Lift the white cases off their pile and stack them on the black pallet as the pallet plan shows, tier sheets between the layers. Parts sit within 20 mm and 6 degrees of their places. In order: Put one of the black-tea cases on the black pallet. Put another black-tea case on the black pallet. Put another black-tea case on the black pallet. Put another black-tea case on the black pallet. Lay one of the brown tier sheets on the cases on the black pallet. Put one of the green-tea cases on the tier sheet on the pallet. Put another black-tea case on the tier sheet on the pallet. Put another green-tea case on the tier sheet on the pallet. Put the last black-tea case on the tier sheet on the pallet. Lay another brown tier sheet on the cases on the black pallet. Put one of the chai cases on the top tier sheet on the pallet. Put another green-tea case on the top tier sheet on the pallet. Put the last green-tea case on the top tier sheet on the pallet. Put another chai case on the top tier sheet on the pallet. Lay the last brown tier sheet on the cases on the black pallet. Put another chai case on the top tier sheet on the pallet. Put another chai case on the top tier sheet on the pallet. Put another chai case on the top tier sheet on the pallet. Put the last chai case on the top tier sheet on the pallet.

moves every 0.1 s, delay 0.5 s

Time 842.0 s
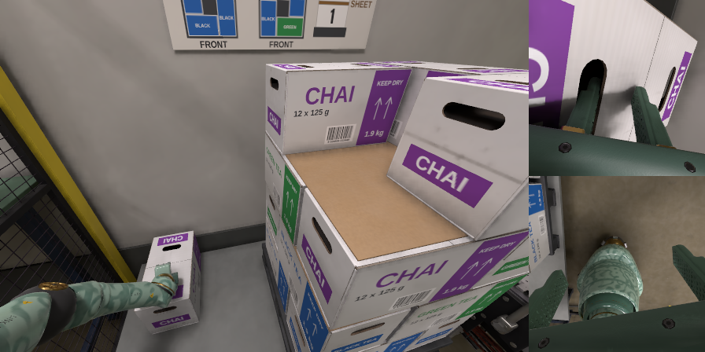C533 R619567223500600500554501416110e599497155 L405691360463567565484427566033e408596286 E517533

L507456494507501502500
L512447494
L516442497507502500500
L517441499507502501500
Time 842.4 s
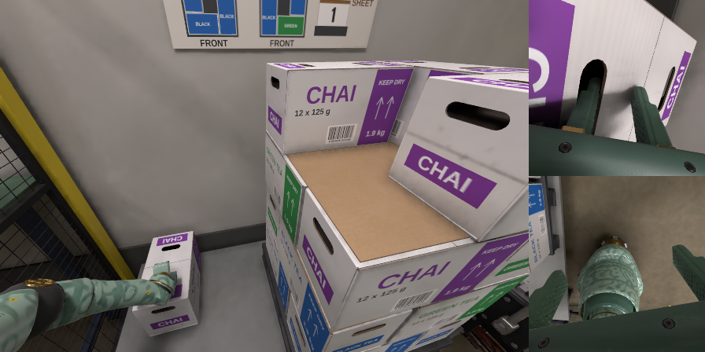C534 R620567223500600500554500416110e599497154 L406688357464570562483430569033e403591285 E517533

L518442500507502501500
L519440500507502500500e489480499
L520439499508503500500e490480499
L520439499507503501500e492483499
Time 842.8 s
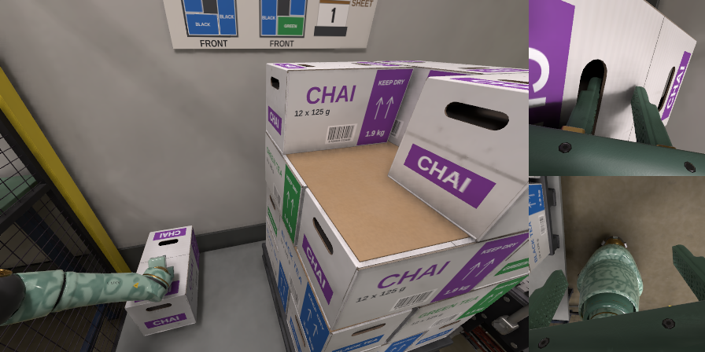C534 R620567223500600500554500416110e599497154 L409672353464569562484429569033e392582283 E517533

L520440499507503501500e494485499
L521439500507503500500e495486500
L521439500508504499500e496486500
L522439499508504500500e499488503
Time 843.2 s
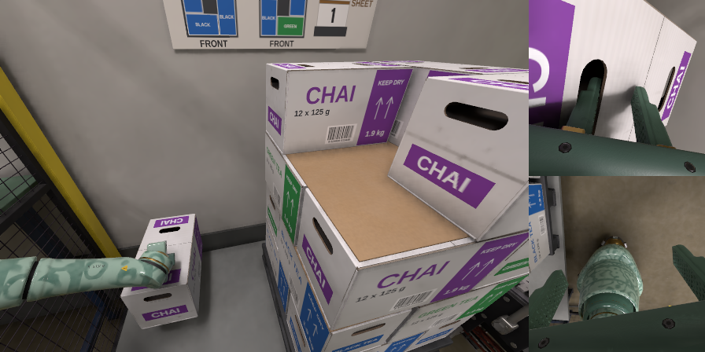C534 R619567223500600500554500416110e599497155 L416650351465569563485430569033e385572282 E517533

L521439500508503500500e501489505
L520441500508503500500e502491506
L519446500508504499500e503491506
L515457499e502493505
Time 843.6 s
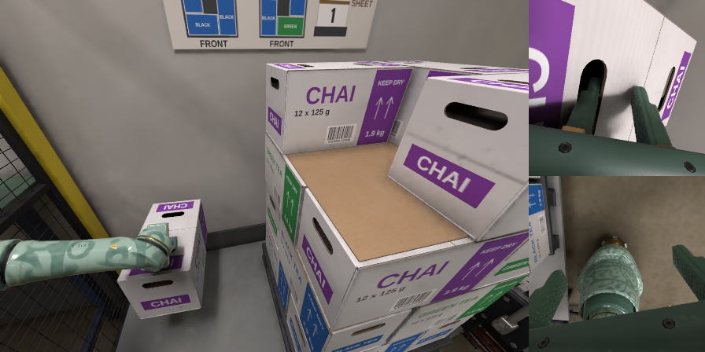C534 R619567223500600500554500416110e599497155 L425628350467570564488430570033e383565282 E517533

L510467500507502500500e502496504
L505479500e502498502
Le500499500
L501491499
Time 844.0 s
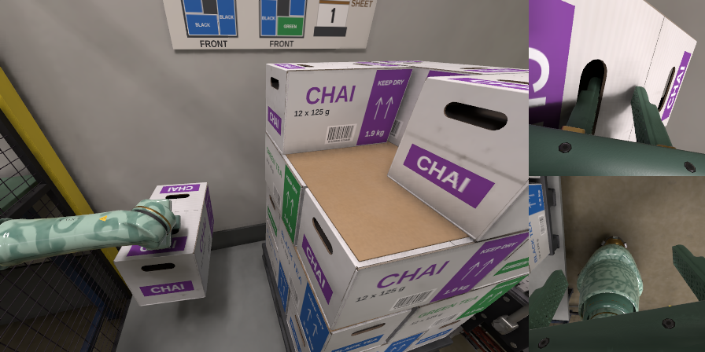C534 R619567223500600500554500416110e599497155 L432609349470569565491430570033e383560285 E517533

hold
hold
B500497503
B499490509
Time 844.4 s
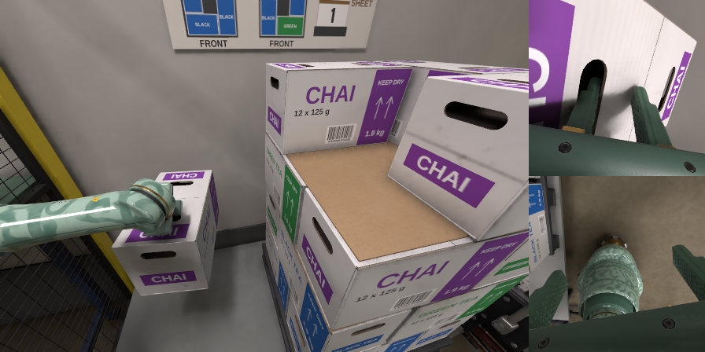C534 R619567223500600500554500416110e599497155 L437596349473568568493428569033e384558287 E517533

B498482515
L502491498504500500506 B497475520
L502492498505500500500 B497468525
B496462530
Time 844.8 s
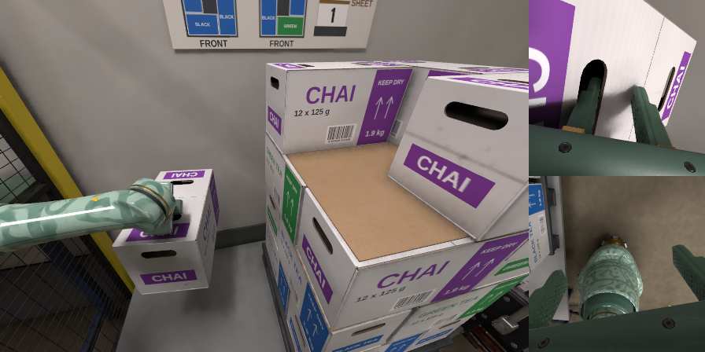C534 R619567223500600500554501416110e599497155 L437595349473568569493427568033e384558287 E517533

B496456535
L502493498505500500500 B496451539
L502493498506500500500 B496447542
L501493498 B495444544
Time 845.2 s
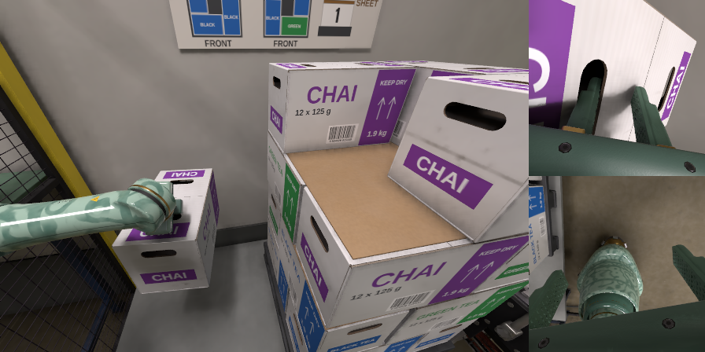C534 R619567223500600500554500416110e599497154 L437595349473567569493427568033e384558287 E517533

L500493498 B495441546
B495440547
L501493499506500500500 B496440547
B496441547
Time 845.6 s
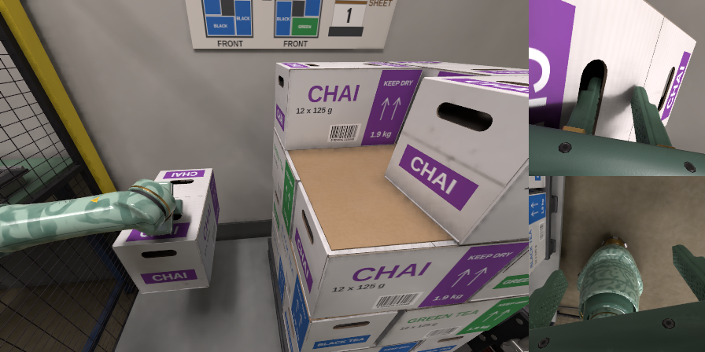C534 R619567223500600500554500416110e599497155 L438595349473567569492427568032e384558287 E517533

B495443545
B495446543
B496449540
B496454537
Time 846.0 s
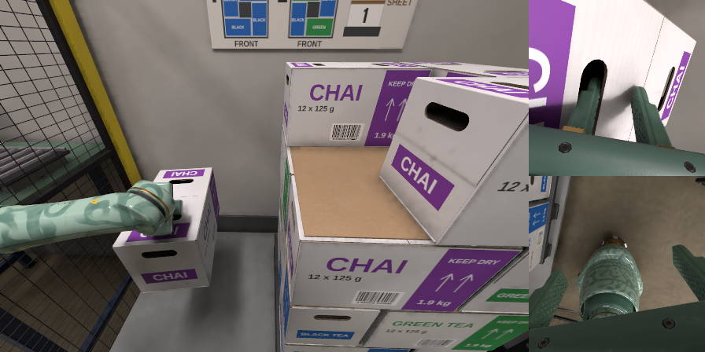C534 R619567223500600500554500416110e603497155 L437595349473566570493426567032e385558284 E517533

B496459532
L500493499505500500500 B497465527
B498472522
B498479517
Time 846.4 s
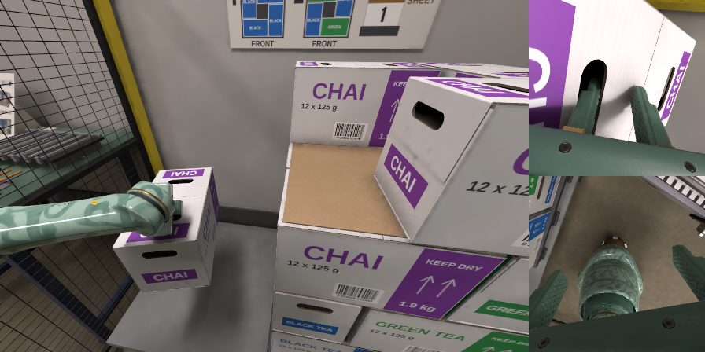C533 R619567223500600500554501416110e599497155 L437595349473566570492426567032e384558287 E517533

B498487511
B499494505
hold
hold
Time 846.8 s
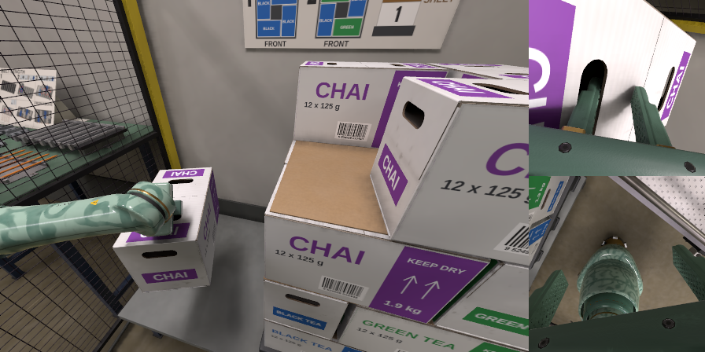C534 R619567223500600500554501416110e601497155 L437595349473566570492426567032e385558285 E517533

L501494498504500501500
hold
hold
hold
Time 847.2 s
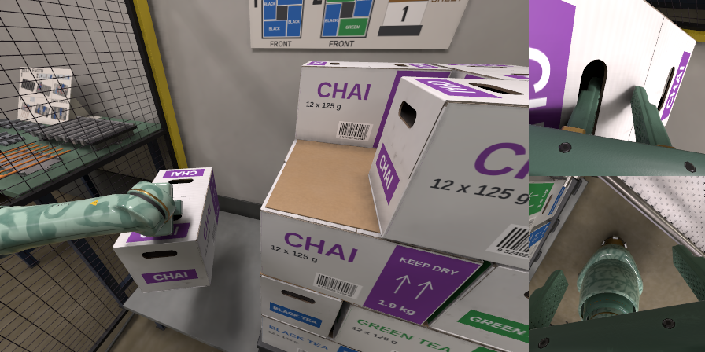C533 R619567223499600500554501416110e599497155 L437595349472566570492426566032e384558287 E517533

hold
hold
hold
L504487496504501501500
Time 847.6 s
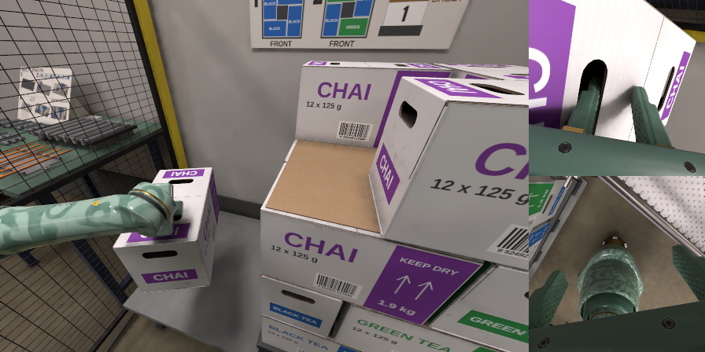C534 R619567223500600500554501416110e599497155 L437595349472566570493426567032e384559287 E517533

L507478495
L513463496504502500500
L517451498507504499500
L519445497507505500500
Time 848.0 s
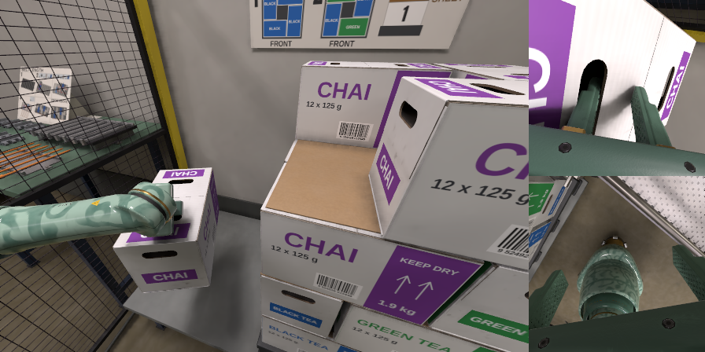C534 R619567223500600500554501416110e599497155 L437595349472566570493426567032e384559287 E517533

L521442497507505499500
L522441496507505499500
L522441496507505499500e516470515
L522441496508505498500e513461510
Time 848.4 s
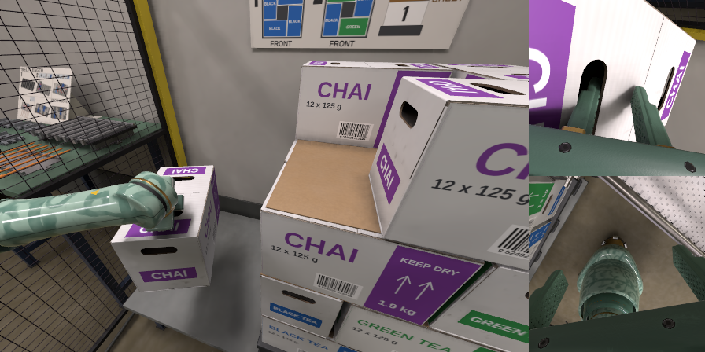C534 R619567223500600500554500416110e599497155 L440589348472567569494427569032e386557289 E517533

L523440495507505499500e514453507
L523440494506505499500e515451503
L522441494506505500500e515454501
Re500500501 L523441494507506499500e516463499
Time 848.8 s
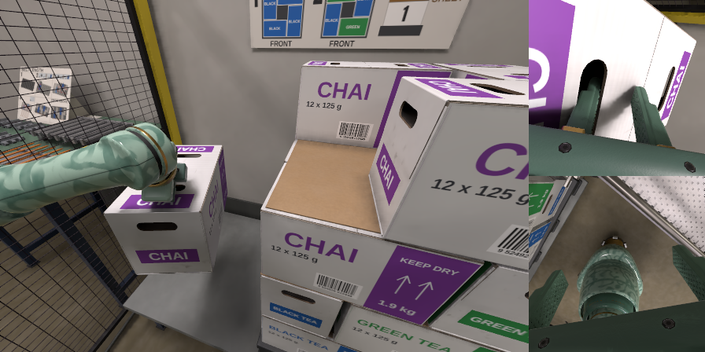C534 R619567223500600500554500416110e599497155 L448568347476568570499428569033e392549296 E517533

L522443493506505500500e519461497
L524443494506505499500e519462495
L526442493507506499500e521465494
L529445491506506499500e525468495
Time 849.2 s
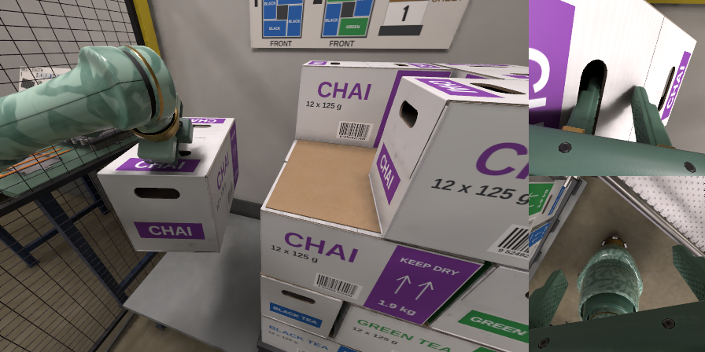C534 R619567223500600500554500416110e599497155 L457546345481567571503428569033e398530300 E517533

L532449490505505500500
L538454488506506499500
L543461486506507499500
L548471485505506499500
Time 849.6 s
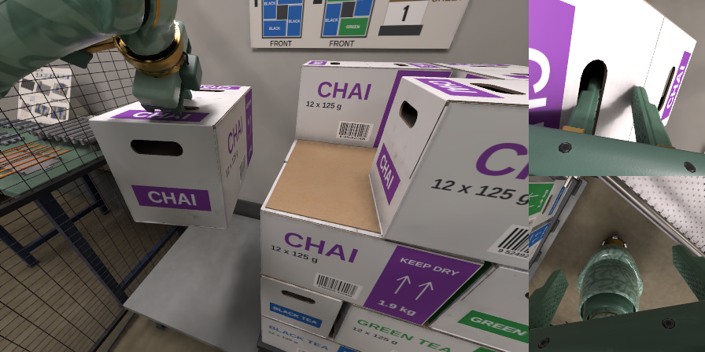C534 R619567223500600500554500416110e599497155 L466524344487567573508427568033e406513299 E517533

L552481485504505499500
L554491485504505500500e545493502
L553499485504504499500e543499503
L549507486e539501501
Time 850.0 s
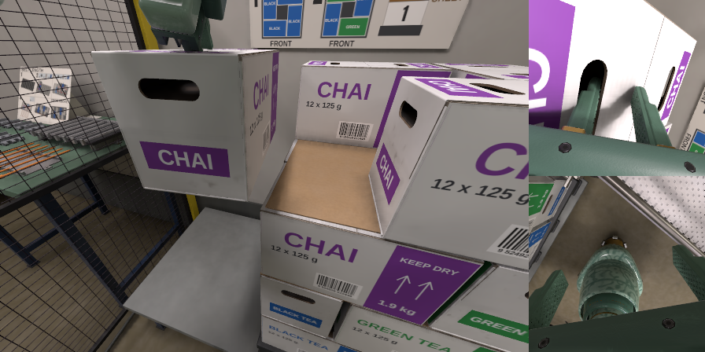C534 R619567223500600500554500416110e599497155 L478506341493567574513427567033e419500297 E517533

L542511487504502499500e533502500
L529512489e523503500
L516509492e513503501
L506503496e505502501
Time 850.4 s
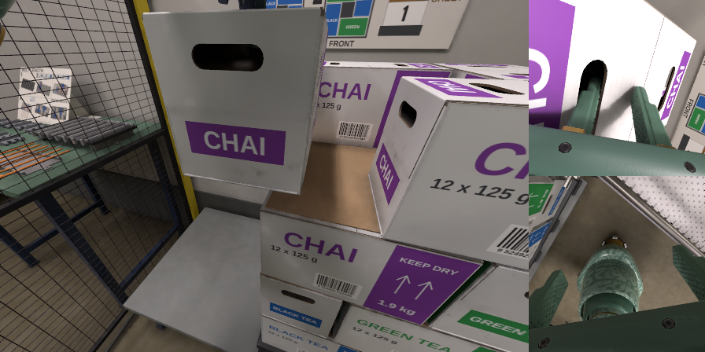C534 R619567223500600500554500416110e599497155 L502498336500566575519426565032e437493297 E517533

hold
hold
hold
L499494497
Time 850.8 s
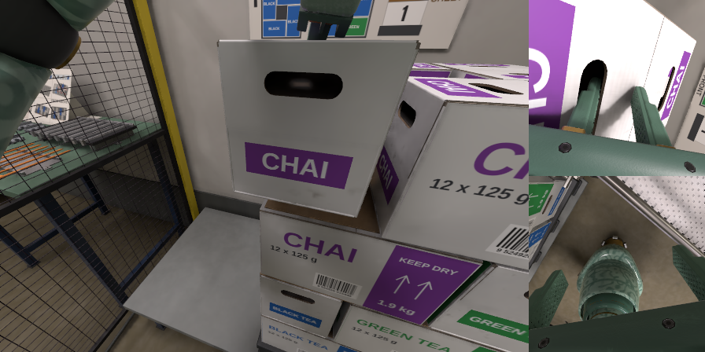C534 R619567223500600500554501416110e599497155 L520504331503565576521425563032e451494297 E517533

L500495498504500498500
L504498501503500498500
L509501504503500498500
L513506505503500498500
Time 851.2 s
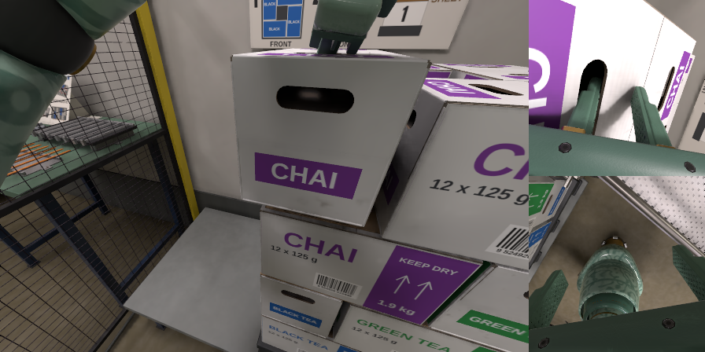C534 R619567223500600500554501416110e599497155 L523506331503565576521426564032e454495298 E517533

L513507505503500498500
L509508502
L504507500
L501505498
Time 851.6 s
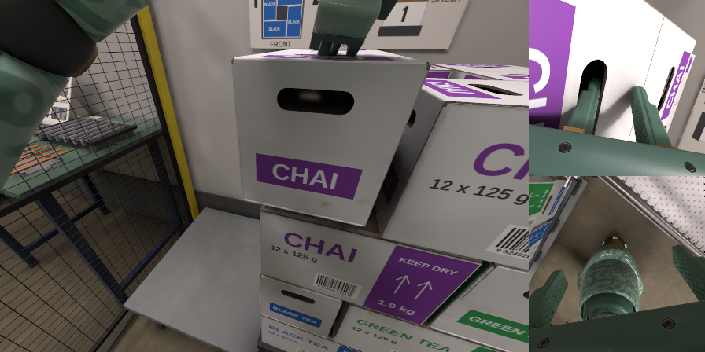C533 R619567223500600500554501416110e599497155 L523507332503566575521426564032e454496298 E517533

L499503497
L499500497
hold
hold
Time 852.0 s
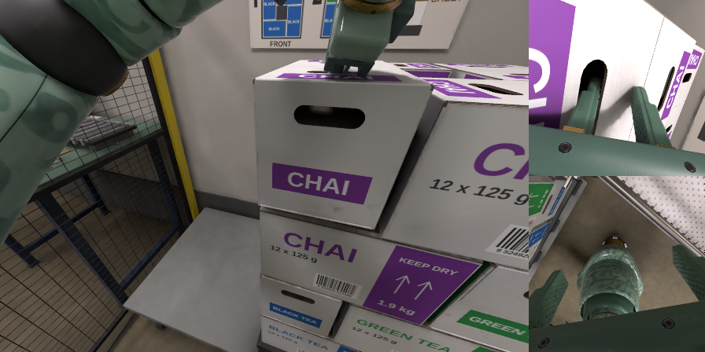C534 R619567223499600500554501416110e599497155 L528513335504566575520426564032e458501301 E517533

L500502501497500500510
L500501502494500501506
L500503499492500502500
L499501497491499503500
